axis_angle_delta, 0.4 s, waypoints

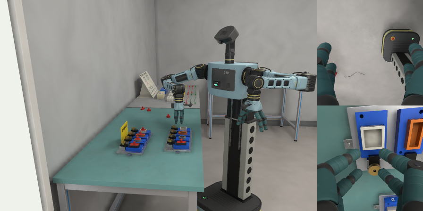R 384 -141 92, 1 3 -100, 75 66 3, 26, tips 19 -21 131, 19 21 131, -19 21 131, -19 -21 131. L 373 400 199, 0 0 -100, 0 -100 0, 112, tips 19 66 131, 19 -66 131, -19 -66 131, -19 66 131. Base. Camera 1450 1074 621, -57 -78 -25, -80 60 -3

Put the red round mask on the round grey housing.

right position: -6.6 -16.8 -0.2; rotation: -0.27 0.15 -0.95 3.6; gripper: 2.5; thumb: 0.0 0.0 0.0; index: 0.0 0.0 0.0; middle: 0.0 0.0 0.0; ring: 0.0 0.0 0.0
left position: 0.0 -0.1 0.0; rotation: 0.84 -0.54 -0.09 0.1
base: 0.0 0.0 0.0
